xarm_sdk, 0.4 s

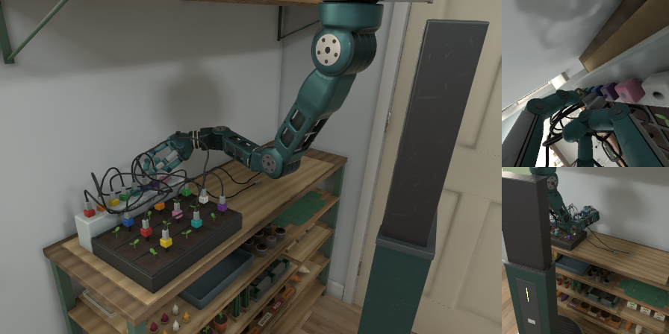R 619 25 1012, 36 78 -51, -87 9 -48, 20, tips 0 -18 154, -15 -9 114, -17 10 153. Base. Camera -101 779 1476, 41 -82 -41, -89 -46 3
arm.set_servo_cartesian([619.0, 25.3, 1011.9, -136.3, 45.5, -61.7])
arm.set_gripper_position(117)
arm.move_thumb(0.0, -17.7, 154.2)
arm.move_index(-15.2, -8.8, 113.5)
arm.move_middle(-17.4, 10.1, 152.6)
base.move(0.0, 0.0, 0.0)

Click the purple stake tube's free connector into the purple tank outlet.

arm.set_servo_cartesian([619.2, 25.1, 1011.9, -136.3, 45.5, -61.6])
arm.set_gripper_position(90)
arm.move_thumb(0.0, -12.0, 148.6)
arm.move_index(-10.9, -7.0, 129.7)
arm.move_middle(-19.0, 10.8, 153.1)
